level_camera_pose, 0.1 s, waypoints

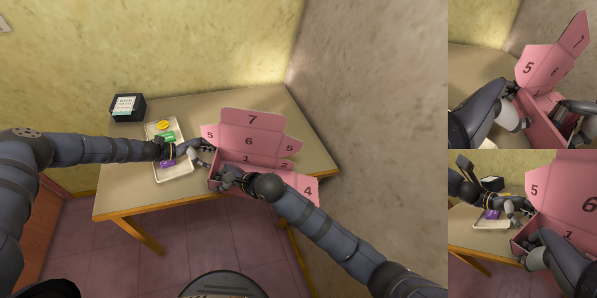R -22 605 309, -56 83 -10, -12 4 99, 0, tips 15 41 123, 21 55 124, 2 51 124, -12 47 120, -27 51 109. L -36 590 410, 82 41 -40, -47 8 -88, 59, tips 12 -19 124, 21 -94 126, 4 -91 125, -12 -90 122, -27 -92 108. Base. Head 3 52. Camera 1442, 0 79 61, 100 0 0
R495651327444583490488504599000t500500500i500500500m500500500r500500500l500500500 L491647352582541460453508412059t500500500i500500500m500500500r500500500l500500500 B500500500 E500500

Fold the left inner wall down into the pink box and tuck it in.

R494651328444582490489504599001t500531483i499485494m502491496r500497499 L491648352581541459452508413015t505472493i499521499m500515499r500504500l500503501 E498500
